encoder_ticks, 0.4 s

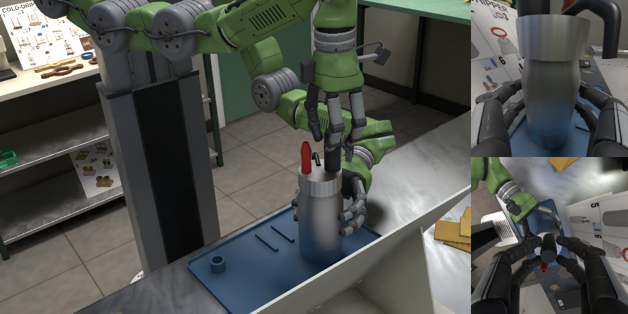R joints -25 67 12 37 112 157 149, 644 63 248, 0 0 -100, 98 -21 0, 21, tips 18 -19 147, 18 19 147, -18 19 147, -18 -19 147. L joints 9 18 0 75 106 -87 30, 633 44 89, 44 -89 -14, -90 -44 0, 72, tips 19 45 146, 18 -43 146, -18 -43 147, -18 46 147. Torso joints 732. Base. Camera 1205 -391 638, -78 38 -50, 48 87 -9
1765,2815,2187,2466,3320,3837,3739,21,18,-19,147,18,19,147,-18,19,147,-18,-19,147,2148,2255,2044,2896,3257,1062,2391,72,19,45,146,18,-43,146,-18,-43,147,-18,46,147,732,0,0,2048

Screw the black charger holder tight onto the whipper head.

1765,2814,2243,2401,3343,3810,3600,36,18,-26,147,18,27,147,-18,26,147,-18,-26,147,2148,2257,2040,2898,3258,1063,2390,57,19,27,144,19,-14,140,-17,-15,142,-17,17,144,732,0,0,2048
